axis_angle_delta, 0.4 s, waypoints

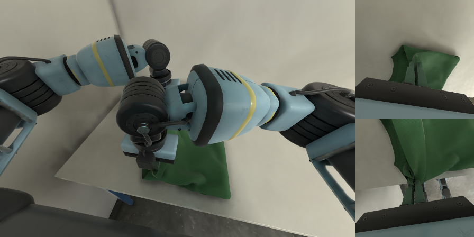R 340 97 135, -1 7 -100, 0 -100 -7, 4. L 568 102 137, 0 -14 -99, 0 -99 14, 5. Base. Head 9 46. Camera 211 12 459, 69 11 -72, 15 -99 0

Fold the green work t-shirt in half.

right position: 0.1 2.2 -4.3; rotation: -1.00 -0.03 0.01 4.8; gripper: 0.5
left position: 0.1 2.1 -4.4; rotation: 0.10 -0.99 -0.08 0.4; gripper: 0.4
base: 0.0 0.0 0.0
